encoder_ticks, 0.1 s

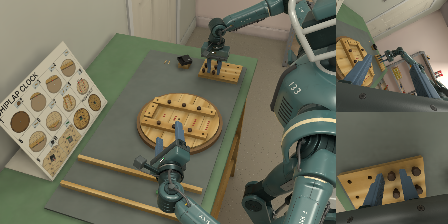R joints 97 80 -116 103 -93 71 -62, 393 -437 44, 0 0 -100, 100 -9 0, 30. L joints 26 71 -31 112 -20 45 -36, 435 182 268, 26 -97 0, -62 -16 77, 73. Torso joints 414. Base. Camera 244 915 1054, 19 -71 -68, -97 -24 -1
3152,2954,732,3216,990,2860,1347,30,2343,2858,1698,3324,1820,2554,1642,73,414,0,0,2048

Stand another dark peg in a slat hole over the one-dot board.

3152,2954,732,3215,991,2860,1347,0,2342,2858,1698,3324,1820,2555,1642,73,414,0,0,2048
